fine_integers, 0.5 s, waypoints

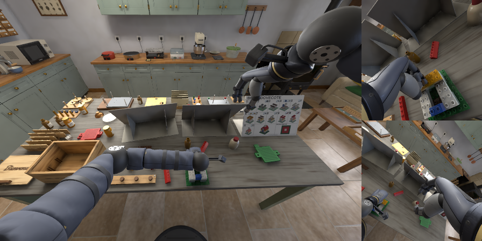R 458 -201 483, 0 0 -100, 99 14 0, 43, tips 15 18 124, 24 76 125, 6 75 125, -10 41 66, -21 39 59. L 475 -86 79, 1 -2 -100, -100 -5 -1, 0, tips 21 -44 80, 20 -34 118, 6 -43 74, -10 -40 66, -22 -39 60. Base. Head 0 43. Camera 130 2 711, 73 0 -68, 0 -100 0
45841,-20121,48307,20599,23682,16,4254,1513,1793,12416,2394,7556,12482,630,7538,12502,-967,4063,6618,-2129,3914,5949,47472,-8599,7912,22746,-21618,348,0,2119,-4369,8043,1984,-3402,11800,612,-4307,7421,-997,-4011,6639,-2199,-3912,5994,0,0,0,1,7507

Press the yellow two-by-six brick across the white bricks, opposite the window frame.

46105,-20348,48140,20569,23741,-49,4312,1517,1800,12417,2392,7564,12481,627,7541,12499,-967,4064,6631,-2074,3866,5980,46451,-8734,8183,22807,-21612,-104,0,2171,-4423,8070,1536,-5410,12602,610,-4305,7410,-1002,-3977,6629,-2171,-3913,6011,4,0,4,21,7506
